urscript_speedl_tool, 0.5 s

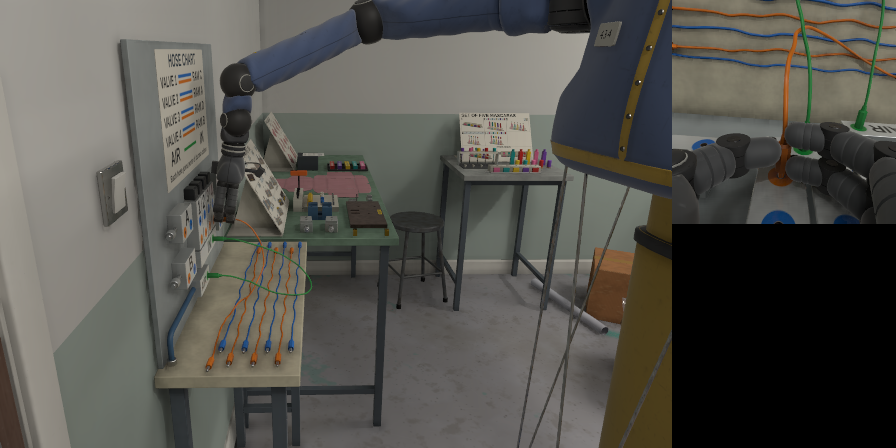R -288 430 1309, -15 99 0, 5 1 -100, 3, tips 0 -14 160, 15 10 161, -15 13 162. Base. Camera 606, 0 32 95, 100 -1 0

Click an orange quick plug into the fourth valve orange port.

speedl(in_tool([-0.012, 0.000, 0.002, 0.00, 0.00, 0.00]), a=5)
rq_move(255)
set_thumb([0.000, 0.000, 0.000])
set_index([0.000, 0.000, 0.000])
set_middle([0.000, 0.000, 0.000])
set_base([0.000, 0.000, 0.000])
